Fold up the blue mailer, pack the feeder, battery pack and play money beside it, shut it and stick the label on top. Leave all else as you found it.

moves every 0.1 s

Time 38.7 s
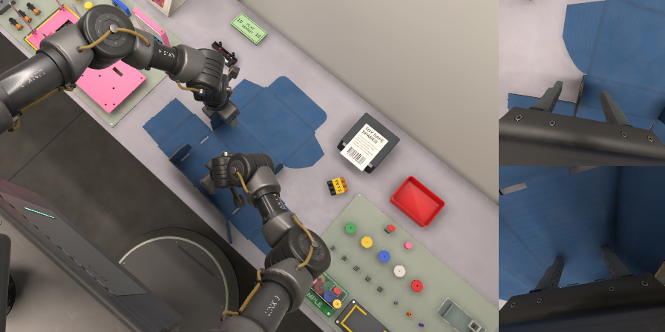C575 R479804326480596521428500431070e526718262 L485796368508599507569500428071e435684363

hold
hold
L500501502500500500460
L501501502500500500460
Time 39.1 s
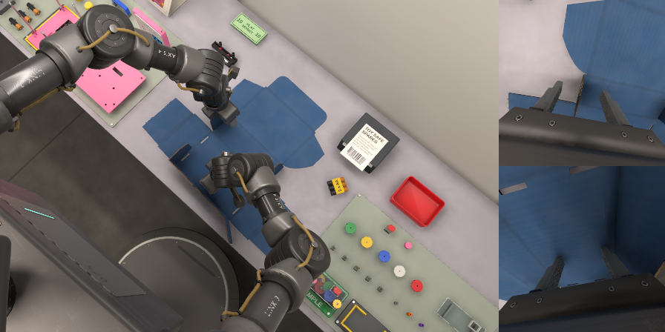C575 R479804326480596521428500431070e526718262 L485795368508599507569500428071e434684364

L501501501500500500460
L501502501499500500460
R501513500 L501502501499500500460
L501502502500500500461
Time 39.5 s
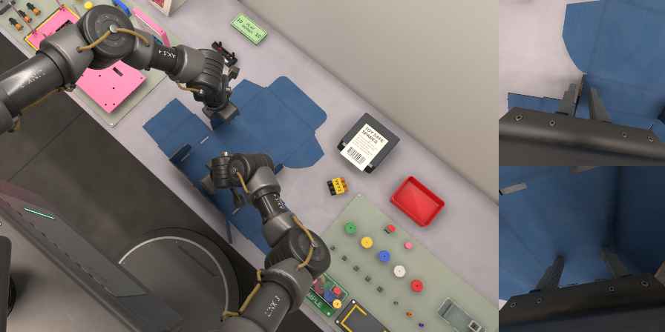C575 R479804326480596521428500431070e526719262 L485796368508599507569499428018e434684364

hold
hold
L500500500
L495494496501501499500
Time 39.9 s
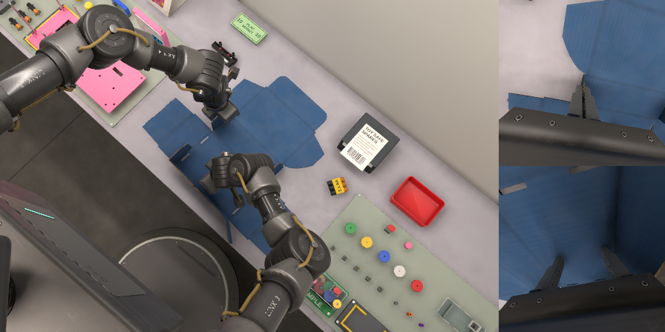C575 R479804326480596521428500431070e526719262 L485795368509599508569500428002e434684364

L489488490503502497500
L482485483506502493500e473491521
L478487478508501491500
L477493475509502489500
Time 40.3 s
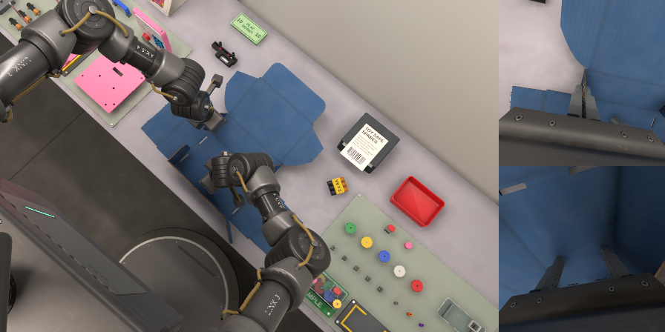C575 R478804326479596521429500430070e526718262 L478791363522595522570500429003e425682371

L478500474510503489500e471515508
L479511474509503489500e470527502
L480520475509503490500e471534496
L482527477507503492500e477534492
